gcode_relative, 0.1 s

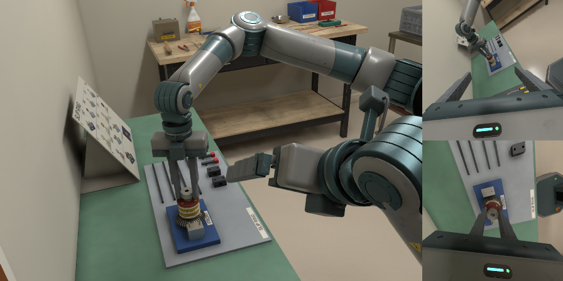R 660 -333 121, 0 0 -100, -87 50 0, 32. L 615 23 348, 2 -82 -56, -88 25 -40, 128. Base. Camera 863 439 685, -30 -83 -47, -92 38 -8

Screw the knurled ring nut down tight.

T1 G91 G1 X0.0 Y0.0 Z0.0 A0.0 B0.0 C0.0 S42.4
